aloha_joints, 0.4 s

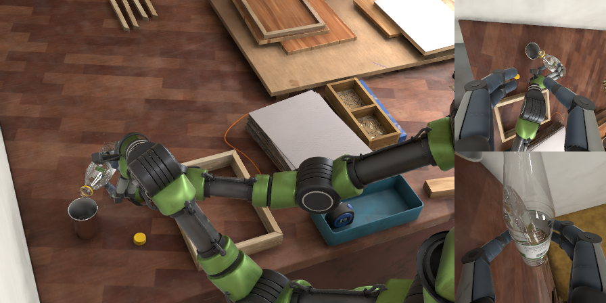R joints -14 43 42 -15 -41 40, 901 -94 102, 98 -20 -9, 4 -25 97, 54, tips 0 -34 145, 12 36 146, -12 38 146. L joints -8 43 96 29 -80 139, 755 65 312, 46 -11 -88, 51 -78 36, 42, tips 0 30 145, 12 -29 147, -12 -29 147. Torso joints 164. Camera 242 817 1344, 23 -65 -72, -92 -39 6
[-0.143, 0.744, 1.668, 0.511, -1.395, 2.423, 0.33, 0.000, 0.030, 0.145, 0.012, -0.029, 0.147, -0.012, -0.029, 0.147, -0.250, 0.758, 0.731, -0.270, -0.714, 0.703, 0.43, 0.000, -0.034, 0.145, 0.012, 0.036, 0.146, -0.012, 0.038, 0.146, 0.164]

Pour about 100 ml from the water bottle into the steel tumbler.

[-0.143, 0.744, 1.669, 0.511, -1.395, 2.423, 0.33, 0.000, 0.030, 0.145, 0.012, -0.029, 0.147, -0.012, -0.029, 0.147, -0.252, 0.768, 0.709, -0.296, -0.708, 0.711, 0.31, 0.000, -0.005, 0.136, 0.012, 0.010, 0.140, -0.012, 0.013, 0.141, 0.164]
